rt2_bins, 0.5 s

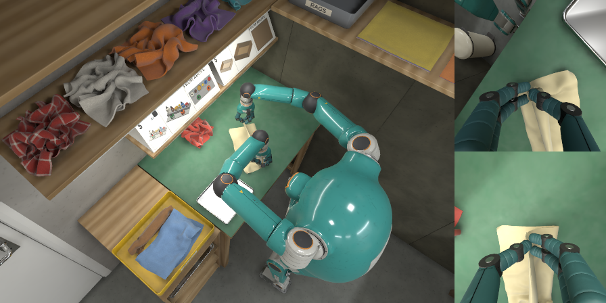R 591 -258 73, 0 0 -100, -57 -82 -1, 0, tips 0 -6 143, 12 6 145, -12 6 145. L 378 -114 66, -8 -12 -99, 77 62 -14, 0, tips 0 6 143, 12 -8 145, -12 -8 145. Base. Camera 65 584 1422, 31 -41 -86, -79 -62 1

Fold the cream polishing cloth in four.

0 138 143 112 128 128 128 255 128 128 128 128 128 128 128 128 128 139 143 114 119 135 136 255 128 128 128 128 128 128 128 128 128 128 128 128
